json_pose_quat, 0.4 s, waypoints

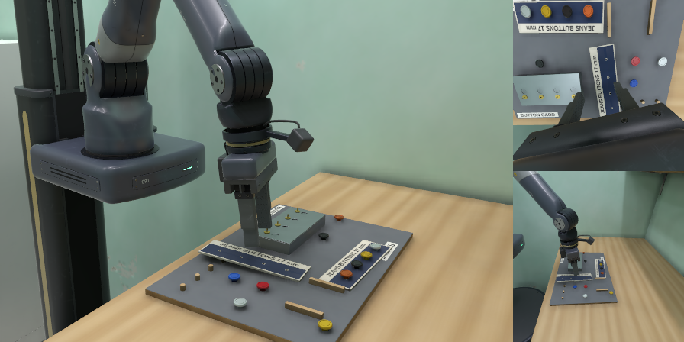R 525 -119 59, 11 5 -99, 36 -93 -1, 58. Camera 934 -668 355, -58 76 -29, 80 61 2
{"arm": {"position": [0.525, -0.119, 0.059], "rotation": [0.015, -0.982, -0.180, -0.060], "gripper": 0.058}}

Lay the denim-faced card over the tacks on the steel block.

{"arm": {"position": [0.530, -0.133, 0.042], "rotation": [-0.001, -0.993, -0.114, 0.018]}}
